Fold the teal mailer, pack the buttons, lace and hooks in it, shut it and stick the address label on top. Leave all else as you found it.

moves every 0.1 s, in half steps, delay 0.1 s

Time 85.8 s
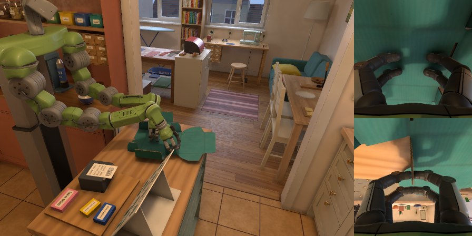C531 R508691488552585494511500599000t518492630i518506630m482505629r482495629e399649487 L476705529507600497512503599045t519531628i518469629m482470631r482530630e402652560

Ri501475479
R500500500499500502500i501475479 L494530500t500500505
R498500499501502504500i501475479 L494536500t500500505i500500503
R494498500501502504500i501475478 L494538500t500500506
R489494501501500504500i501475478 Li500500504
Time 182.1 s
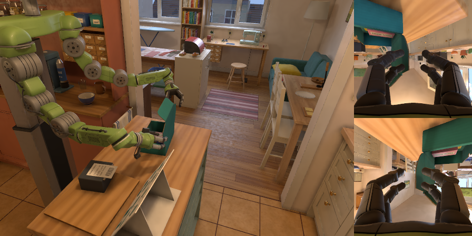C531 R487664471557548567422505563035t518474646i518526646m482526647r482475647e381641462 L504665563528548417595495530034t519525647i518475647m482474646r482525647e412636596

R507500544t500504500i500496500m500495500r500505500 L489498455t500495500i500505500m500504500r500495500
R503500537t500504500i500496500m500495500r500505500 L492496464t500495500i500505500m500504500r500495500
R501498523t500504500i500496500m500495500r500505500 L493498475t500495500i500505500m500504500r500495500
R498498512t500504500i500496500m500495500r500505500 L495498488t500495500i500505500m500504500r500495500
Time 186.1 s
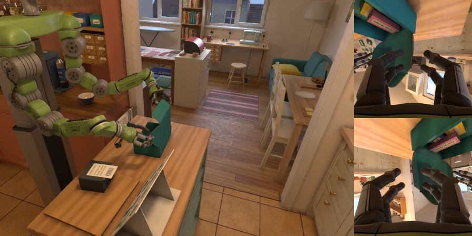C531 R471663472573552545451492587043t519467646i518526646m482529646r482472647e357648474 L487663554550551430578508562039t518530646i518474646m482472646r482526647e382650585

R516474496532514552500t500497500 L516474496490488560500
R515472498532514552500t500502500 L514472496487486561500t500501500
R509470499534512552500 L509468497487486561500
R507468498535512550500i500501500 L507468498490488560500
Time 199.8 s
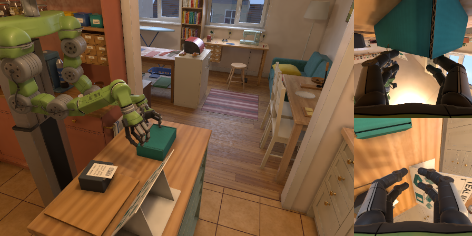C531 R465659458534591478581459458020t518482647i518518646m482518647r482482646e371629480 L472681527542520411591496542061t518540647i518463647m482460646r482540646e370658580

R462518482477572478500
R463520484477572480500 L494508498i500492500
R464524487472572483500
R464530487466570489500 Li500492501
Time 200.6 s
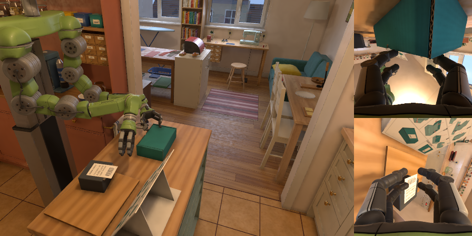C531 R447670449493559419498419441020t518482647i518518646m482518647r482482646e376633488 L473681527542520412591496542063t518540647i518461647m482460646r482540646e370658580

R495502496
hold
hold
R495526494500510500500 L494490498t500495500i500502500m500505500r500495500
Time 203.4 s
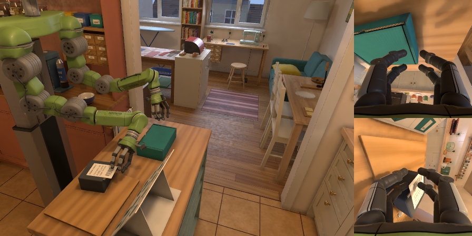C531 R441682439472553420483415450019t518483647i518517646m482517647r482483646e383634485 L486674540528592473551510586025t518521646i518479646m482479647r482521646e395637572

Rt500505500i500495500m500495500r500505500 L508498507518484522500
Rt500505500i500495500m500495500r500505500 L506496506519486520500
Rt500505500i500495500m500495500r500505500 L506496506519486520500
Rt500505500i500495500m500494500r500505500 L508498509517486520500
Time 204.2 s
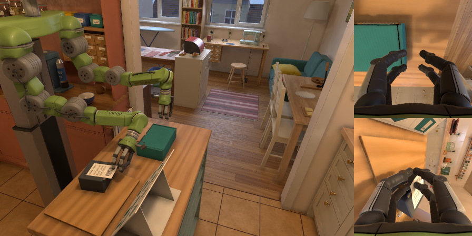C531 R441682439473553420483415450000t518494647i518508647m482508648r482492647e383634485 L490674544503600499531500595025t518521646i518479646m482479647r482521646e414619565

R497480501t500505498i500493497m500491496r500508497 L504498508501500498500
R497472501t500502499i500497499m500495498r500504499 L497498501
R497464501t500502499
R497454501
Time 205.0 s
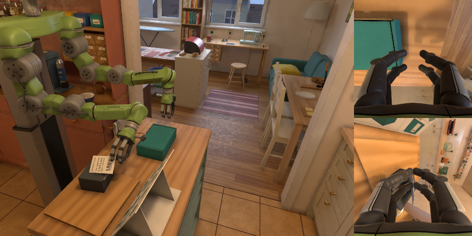C531 R442669439473553420483415450000t518494646i518507646m482507647r482494646e381630485 L493674548502600500531500595025t518521646i518479646m482479647r482521646e416618566

R496488501
Rm500496498r500503499
hold
hold
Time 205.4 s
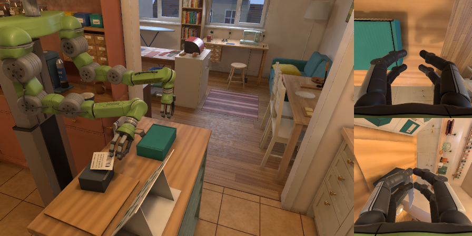C531 R441665439473553420483415450000t518494646i518507646m482507647r482493646e381629485 L493674548502600500531500595025t518521646i518479646m482479647r482521646e416619566

hold
R496498499 L496496501
hold
R496498501 L496498501
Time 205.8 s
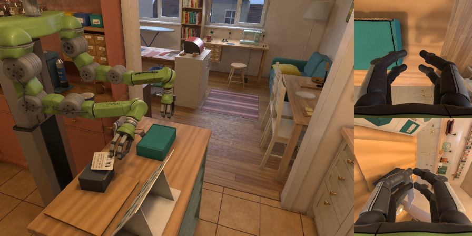C531 R441665439472553420483415450000t518494646i518507646m482507646r482493646e381629485 L493674548502600500531500595025t518521646i518479646m482479647r482521646e416618566

hold
hold
R498498499
R507494519500486500500
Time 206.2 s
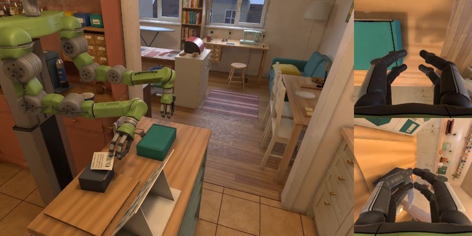C531 R441664439472553420483415450000t518494646i518507646m482507646r482493646e381629485 L493674548502600500531500595025t518521646i518479646m482479647r482521646e416619566

R523488553500462500500
R533482577500446500500
R537480585500440500500
R540484579500440500500
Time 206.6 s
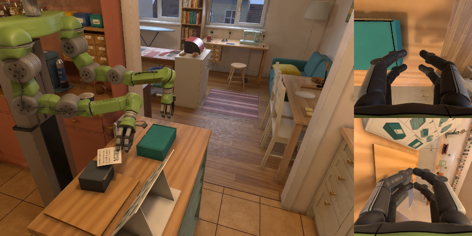C531 R448662450497553415498415447000t518494646i518507646m482507646r482493646e375631489 L493674548502600500531500595025t518521646i518479646m482479647r482521646e416619566

R545488570498440499500
R550492562499440497500
R552496556499440497500
R552496554499440497500
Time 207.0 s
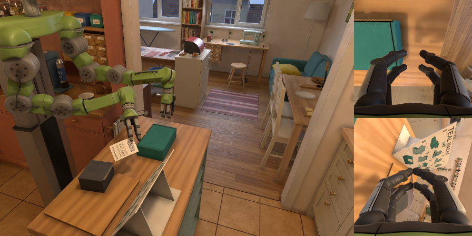C531 R458660464530552420518415451000t518494646i518507646m482507646r482493646e365635491 L493674548502600500531500595025t518521646i518479646m482479647r482521646e416619566

R553498552497440497500
R551498553497438497500
R544500553499438497500
R537500551501438498500
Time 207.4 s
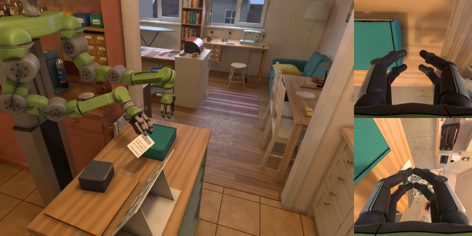C531 R472659478565550443538413468000t518494646i518507646m482507646r482493646e359637489 L493674548502600500531500595025t518521646i518479646m482479647r482521646e416619566

R528502544501438498500
R522502543501438496500
R520504544501440496500
R517504545501440496500
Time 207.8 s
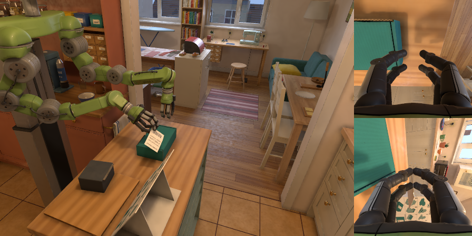C531 R478660490584549478547413488000t518494646i518507646m482507646r482493646e352638486 L493674548502600500531500595025t518521646i518479646m482479647r482521646e416619566

R513504546501440496500
R505506544501438496500
R496506539501438496500
R489506536503440497500
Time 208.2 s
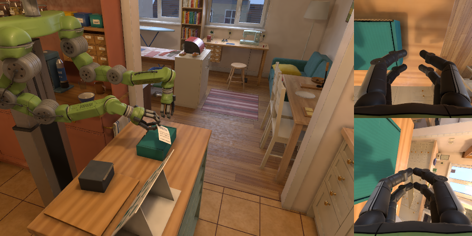C531 R481661501587547516546412509000t518494646i518507646m482507646r482493646e350638484 L493674548502600500531500595025t518521646i518479646m482479647r482521646e416619566

R482508538503440497500
R473510533503438497500
R465512525504438499500
R454514515504438499500
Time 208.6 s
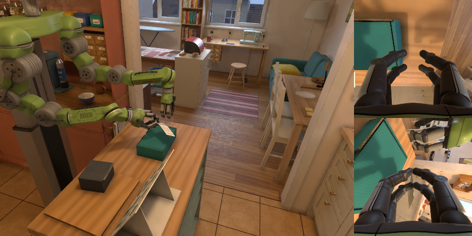C531 R476663509573545552536411527000t518494646i518507646m482507646r482493646e353640482 L493674548502600500531500595025t518521646i518479646m482479647r482521646e416619566

R441518503502436501500
R449516495502450501500
R473506494502474501500
hold
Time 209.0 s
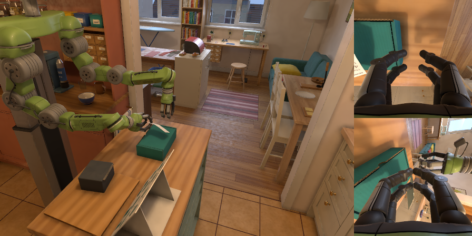C531 R466666511548544576523410537000t518494646i518507646m482507646r482493646e359640479 L493674548502600500531500595025t518521646i518479646m482479647r482521646e416619566

hold
hold
hold
hold
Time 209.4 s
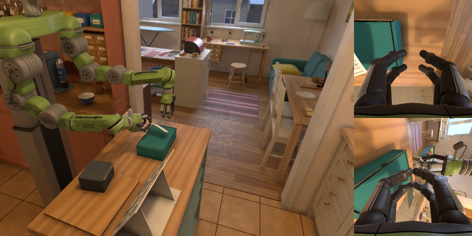C531 R465666511547544577523410537000t518494646i518507646m482507646r482493646e360640478 L493674548502600500531500595025t518521646i518479646m482479647r482521646e416619566

hold
hold
R497522501 L497496468
R497542501 L497494434
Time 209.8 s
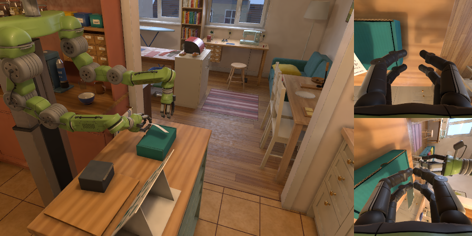C531 R466666511547544577523410537000t518494646i518507646m482507646r482493646e360640478 L493674547502600500530500595025t518521646i518479646m482479647r482521646e416619566

R495540490 L496496417
R492528479 L496496417
R491524476498498499500 L498496420500498500500
R491520481496498501500 L498494420
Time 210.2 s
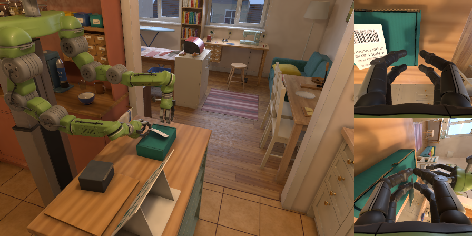C531 R465674509546544577523410537000t518494646i518507646m482507646r482493646e360643478 L493674532502600500531499595025t518521646i518479646m482479647r482521646e418615558

R494518486490500505500 L497494422
R495518488487502509500 L497496428
R495510494 L497496455
R496502499497500503500
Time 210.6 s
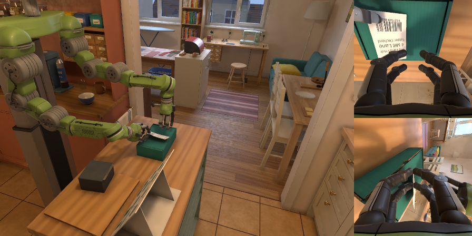C531 R464679505545550574526414543000t518494646i518507646m482507646r482493646e361643477 L493673513502600500530499595025t518521646i518479646m482479647r482521646e422609548

hold
hold
hold
hold
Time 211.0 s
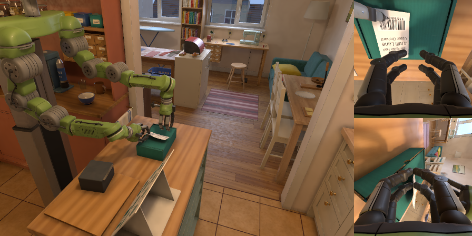C531 R464679505544551574527414544000t518494646i518507646m482507646r482493646e361642477 L493673513502600500530499595025t518521646i518479646m482479647r482521646e422608547

R499498502
L497500503
hold
hold
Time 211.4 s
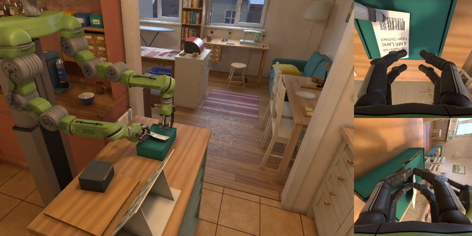C531 R464679505544551574527414544000t518494646i518507646m482507646r482493646e361642477 L493673513502600500530500595025t518521646i518479646m482479647r482521646e422608547

hold
R495498503498500499500 L489504480
R491498501 L481510459
R489498501497500501500 L478510449
R490500499 L479514454
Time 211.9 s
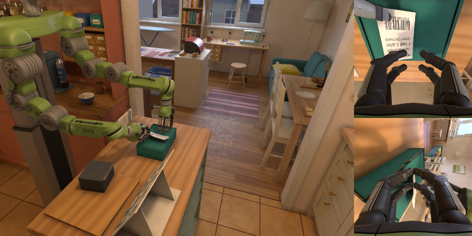C531 R463679505544552573527415545000t518494646i518507646m482507646r482493646e360642477 L491674508502600500530500595025t518521646i518479646m482479647r482521646e421608545

R496500501 L482530471
R500500500 L485544493
R502500501 L490540505
R502500501 L494528506
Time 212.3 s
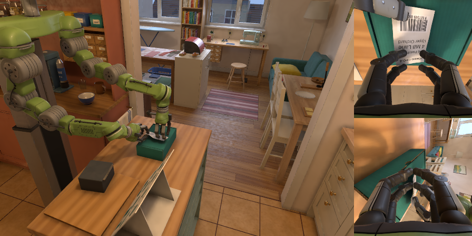C531 R462679504544553573527415545000t518494646i518507646m482507646r482493646e360642477 L488681502502600500530499595025t518521646i518479646m482479647r482521646e420609541

R502500501 L494518505
R502500501 L488520505
L488520505t500502501i500499500
hold
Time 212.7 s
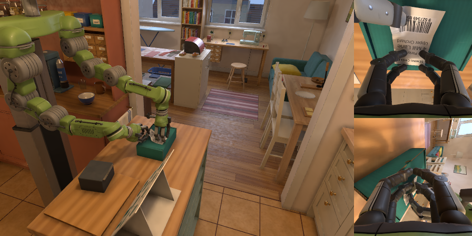C531 R463680504544553573527415545000t518494646i518507646m482507646r482492646e361642477 L487684502503600500530500595024t518520646i518480646m482479646r482521646e420612542

hold
R500496500 L492520506i500498501
R500494500t500499500i500500499m500500499r500501499 L492522506
R500492500t500493500i500506500m500506500r500495500 L492524506
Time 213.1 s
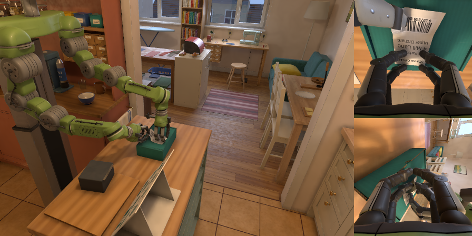C531 R463680504543553573527415545000t518494646i518507646m482507646r482492646e361642477 L487684502503600500530499595025t518520646i518480646m482479646r482521646e420612542

R499492502t500489500i500510500m500511500r500491500 L492526506t500502502
R493494502i500510501r500492500
R486494504r500495499 Li500497502r500500501
R484494504r500499498 Lt500503502
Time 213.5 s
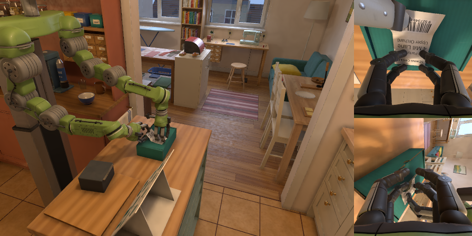C531 R463678504544553573527415545011t518486646i518513646m482513646r482483648e361642477 L487684502503600500530499595024t518520646i518480646m482479646r482521646e420612541

R482494503 Lm500500501
R480494504r500504497 Lm500500501
R478494504r500506497 Lt500505502
R478494504r500506497 Lr500501500
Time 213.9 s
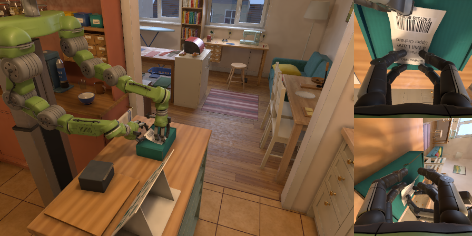C531 R460677506544552573527415545019t518483646i518518647m482518646r482478648e358642478 L487684502502600500530500595024t519519646i518479647m482479646r482520647e420612541

R476494503
R474492504r500503499 Lt500505501
R477494507r500500501
R487496509 Li500498501m500497500
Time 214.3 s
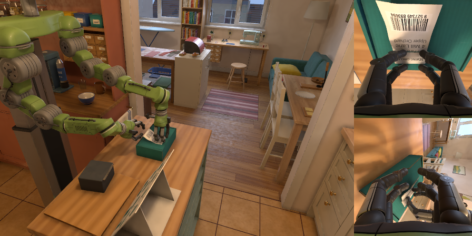C531 R455676506544553573527415545019t518483646i518518647m482518646r482483645e353642479 L487684502503600499530500595026t519521647i518479647m482480647r482521647e420612541

R496498505
Rr500500501
Lm500496501
Lt500505502
hold
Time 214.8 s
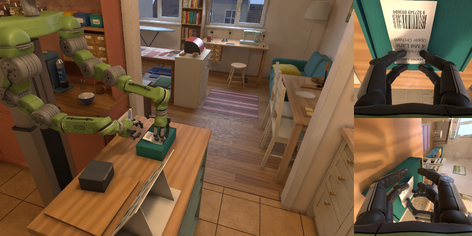C531 R453675507544553573527415545019t518483646i518518647m482518646r482482647e351642480 L487684502502600499530500595026t519520646i518478646m482480646r482521646e420612541

R501502503 Li500499502
R503502503 Lt500506502r500501501
Lm500496501
hold
Lm500495502
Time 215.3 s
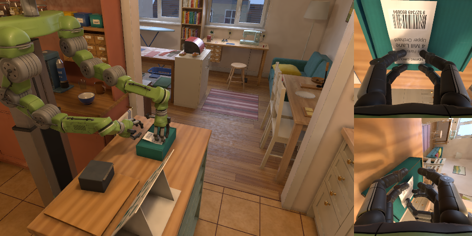C531 R453675507544553573527415545019t518483646i518518647m482518646r482482647e351642480 L487684502503600499530500596026t519521646i518478646m482480646r482521646e420612541

hold
R496494501 L496518507
R487484502 L495502509t499506502r500501501
R491476487494498500500 L486494504502502501500r500502501
R510472459487498500500 L470494495i500500501r500501500e475522505
R516468436481496500500 L467500492500502500500t500497499m500498500r500499499e476526503
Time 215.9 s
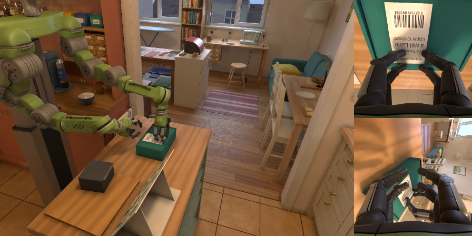C531 R452673506543554572527416547019t518483646i518518647m482518646r482482647e350641480 L486684502502600500530500595032t518526648i518477648m482477648r482522647e419612542

R502468425477496501500 L475510499500502500500t501495498i500501499m500500499r500499499
R488470425474496502500 L487516502i500501499m500501499
R481468427474496502500 L490518505i500500499m500501499
R481468427474496502500e515486486 L492518506m500501500
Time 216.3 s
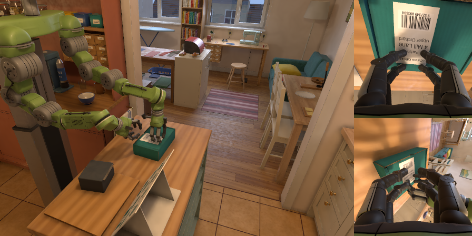C531 R453667491541565564526424560019t518483646i518518647m482518646r482482647e355636477 L482684501503600499531500595027t518522647i518479647m482477647r482521646e415617542

R485468426474496504500 Lt500499500
R491474443478496504500 L489510507i500501500m500501500r500499500
R496486474 L489500507t500496499i500506499m500507498r500494499
R497498495 L478494510t500494499i500508498m500509498r500492498
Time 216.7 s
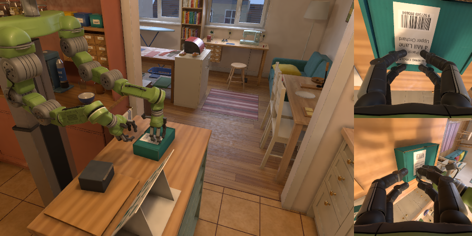C531 R450660475538576553525437573019t518483646i518518647m482518646r482482647e358632474 L482684501503600499531500595026t519522646i518479646m482477647r482521646e415618543

Re507518498 L459494517t500501500i500498500m500502500r500501500e490504505
Re507516498 L455500517t500503501i500495501r500504501e464524516
L469510511
R497498503 L486516506
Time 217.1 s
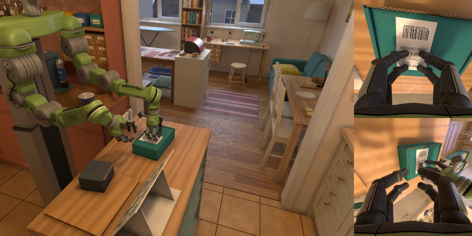C531 R450660474538577552525438574019t518483646i518518647m482518646r482482647e359634473 L475684503502600500531500595022t519520646i518482646m482481646r482518646e409621545

L495516503m500498501
L497518503i500499501m500497501r500502501
L494516505
L494510505i500498501
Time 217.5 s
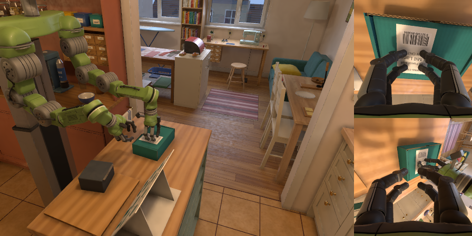C531 R449660474538577552525438574019t518483646i518518647m482518646r482482647e359634473 L474684503503600499531500595025t518521646i518480646m482481646r482520646e407623546

L492498506m500496501r500502501
L485494508i500498501
L474494511m500497501r500502501
L472500510m500499501
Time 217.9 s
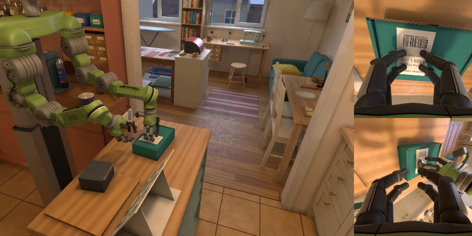C531 R450660474538577552525438574019t518483646i518518647m482518646r482482647e359634473 L472684504502600500531500595027t518521647i518478647m482478647r482522647e406623547

L481510509i500501500m500501500r500499500
L490514505
L494518505m500502500
L495518503
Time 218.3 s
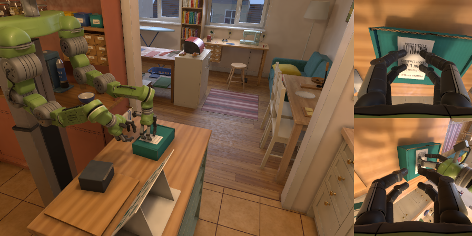C531 R449660474538577552525438574019t518483646i518518647m482518646r482482647e359634473 L469684505503600499531500595027t518521647i518479647m482478647r482522647e403626548

L494518505r500499500
L494506505m500501500
L494486506
L497466518500500500500i500499500m500501500r500499500
L501448538500498494500
